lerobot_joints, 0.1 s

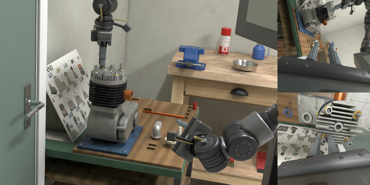R joints 103 14 -127 66 -63 25 -26, 644 -222 1119, 0 0 -100, 19 98 0, 22. L joints 55 45 -98 64 5 67 -68, 537 224 1031, 1 -100 -9, -53 -8 84, 30. Torso joints 932. Base. Camera 1110 1360 1542, -35 -89 -31, -94 34 8
{"right_j1.pos": 102.6, "right_j2.pos": 13.9, "right_j3.pos": -126.9, "right_j4.pos": 65.8, "right_j5.pos": -63.4, "right_j6.pos": 24.6, "right_j7.pos": -25.5, "right_grip.pos": 20, "left_j1.pos": 54.8, "left_j2.pos": 44.7, "left_j3.pos": -97.6, "left_j4.pos": 64.3, "left_j5.pos": 4.9, "left_j6.pos": 66.9, "left_j7.pos": -67.9, "left_grip.pos": 27, "t1.pos": 931.8, "forward.pos": 0.0, "left.pos": 0.0, "turn_left.pos": 0.0}

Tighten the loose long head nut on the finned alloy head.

{"right_j1.pos": 102.8, "right_j2.pos": 13.7, "right_j3.pos": -127.6, "right_j4.pos": 66.0, "right_j5.pos": -62.7, "right_j6.pos": 24.9, "right_j7.pos": -55.1, "right_grip.pos": 20, "left_j1.pos": 54.8, "left_j2.pos": 44.7, "left_j3.pos": -97.6, "left_j4.pos": 64.2, "left_j5.pos": 4.9, "left_j6.pos": 66.9, "left_j7.pos": -67.9, "left_grip.pos": 27, "t1.pos": 932.0, "forward.pos": 0.0, "left.pos": 0.0, "turn_left.pos": 0.0}
